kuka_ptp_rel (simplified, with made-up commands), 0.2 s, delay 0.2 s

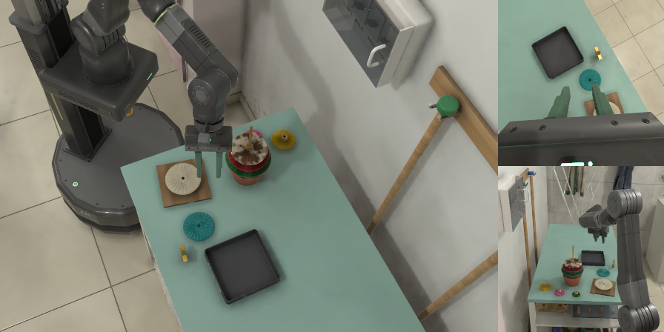R joints 17 32 81 -25 51 -119, 575 -301 250, 20 -41 -89, -90 -43 0, 36. Torso joints 441. Base. Camera 887 -887 1454, -17 47 -87, 91 42 5

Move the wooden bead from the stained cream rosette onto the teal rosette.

PTP_REL {A1 -5.08, A2 -1.18, A3 0.97, A4 -0.67, A5 1.20, A6 2.50}
